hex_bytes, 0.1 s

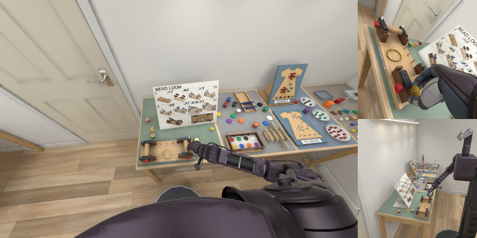R 71 662 232, 0 100 0, -61 0 80, 18, tips 11 24 104, 19 55 105, 5 55 105, -8 35 48, -18 34 43. Base. Head -8 55. Camera 747, 0 82 57, 100 0 0

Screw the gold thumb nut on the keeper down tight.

7F77FB7FB7F38009C6F4B80080080080080080080880F8017F48097F7800800800800800800800800
